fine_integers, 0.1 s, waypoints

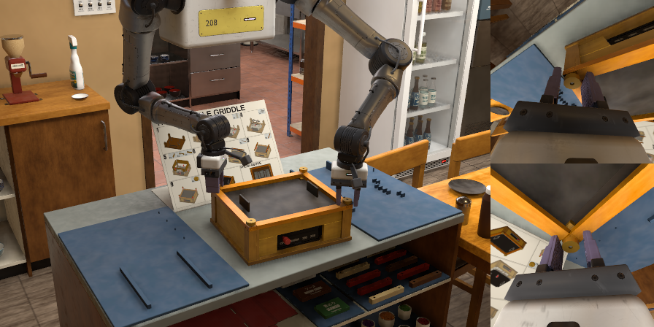R 162 -104 128, 0 1 -100, 74 -68 0, 36. L 432 167 128, 0 0 -100, -64 -77 0, 36. Base. Camera 1551 -826 846, -79 47 -38, 51 86 0
16182,-10390,12806,-28721,-12623,-50,3634,43158,16652,12820,-29502,10702,28,3568,0,0,0

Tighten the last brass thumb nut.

16152,-10316,12745,-28706,-12621,-12,3630,43264,16628,12906,-29511,10657,24,3568,4,-6,-2
